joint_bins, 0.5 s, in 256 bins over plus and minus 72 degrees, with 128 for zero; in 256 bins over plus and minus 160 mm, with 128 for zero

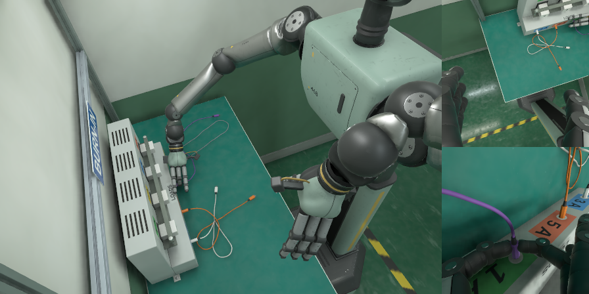R joints 45 45 -71 60 -43 21 11, 583 -244 42, 23 65 -73, 0 75 67, 5, tips 0 -13 128, 23 87 142, 0 9 130, -23 77 145. L joints 9 120 30 141 -65 36 -127, 377 269 546, 32 -17 -93, -36 -93 5, 126, tips 0 76 145, 23 -74 147, 0 -74 147, -23 -74 147. Torso joints 890. Base. Camera 555 506 1110, -14 -63 -76, -94 33 -10

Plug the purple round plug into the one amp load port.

129 127 128 126 128 129 128 0 128 128 128 128 128 128 128 128 128 128 128 128 128 128 128 128 128 128 128 255 128 128 128 128 128 128 128 128 128 128 128 128 128 128 128 128
